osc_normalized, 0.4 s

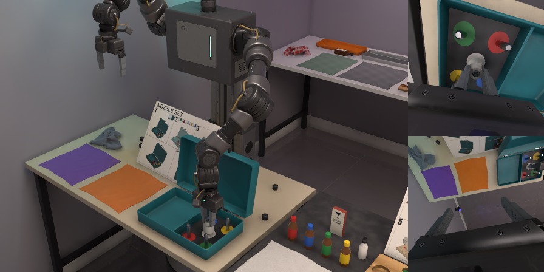R 520 -85 551, 0 0 -100, 0 100 0, 110. L 528 380 69, 0 0 -100, -3 -100 0, 27. Base. Camera 1687 1350 1230, -67 -57 -47, -64 77 -2

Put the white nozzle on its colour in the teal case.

[0.000, 0.000, 0.000, 0.000, 0.000, 0.000, -1.00, 0.001, 0.003, -0.064, 0.000, 0.000, 0.000, 0.63, 0.000, 0.000, 0.000]
